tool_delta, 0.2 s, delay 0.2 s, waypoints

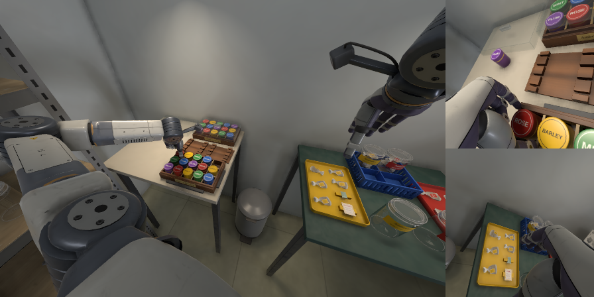R 301 208 275, 0 100 0, 64 0 77, 96, tips 15 -12 123, 21 106 124, 4 106 125, -13 107 122, -28 104 102. L -211 487 544, 1 100 -1, 43 -1 -90, 34, tips 15 -13 125, 14 -80 126, 7 -44 66, -10 -42 58, -22 -40 52. Base. Camera 543, 0 65 76, 100 0 0

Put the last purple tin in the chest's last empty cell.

R501500500 L500500500501500499499t500499500i501500500m500500506r500501506l501501504 B500500500
